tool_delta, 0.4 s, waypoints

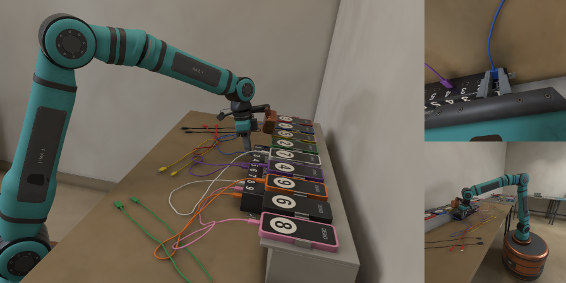R 176 472 1116, 27 96 -6, 20 0 98, 15. Camera 513, 4 37 93, 100 -10 0

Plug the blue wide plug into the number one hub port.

R499500501500498500515
